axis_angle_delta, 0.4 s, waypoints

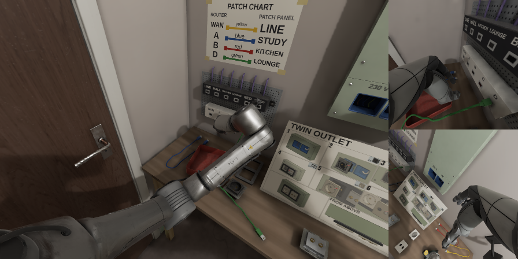R 445 -484 1328, 0 0 -100, 100 0 0, 104, tips 9 -10 133, 25 112 135, 7 113 135, -11 113 131. L 758 78 974, 54 -18 -82, -25 -97 5, 11, tips 15 -31 134, 16 -70 135, 7 -47 79, -11 -44 71. Base. Head 19 37. Camera 137 24 1431, 76 26 -60, 32 -95 0

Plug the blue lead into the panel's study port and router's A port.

right position: 0.0 0.1 0.0; rotation: -0.96 -0.30 -0.01 0.1
left position: 4.3 15.2 -10.0; rotation: 0.32 -0.43 -0.85 7.0; gripper: 1.1; thumb: 0.0 0.0 0.0; index: 0.0 0.0 0.0; middle: 0.0 0.0 0.0; ring: 0.0 0.0 0.0
base: 0.0 0.0 0.0
